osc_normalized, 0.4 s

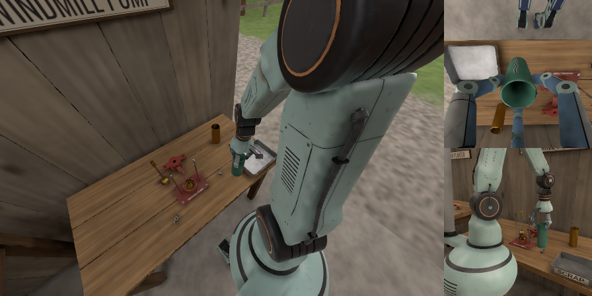R 266 -136 235, 1 1 -100, 50 86 1, 51, tips 0 -33 146, 30 17 146, -29 17 146. Base. Camera 29 162 796, 47 -39 -79, -64 -77 0

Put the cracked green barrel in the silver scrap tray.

[-0.050, -0.552, -0.151, 0.000, 0.000, 0.000, 0.50, 0.000, 0.000, 0.000, -0.003, 0.006, 0.000, 0.000, 0.000, 0.000, 0.000, 0.000, 0.000]
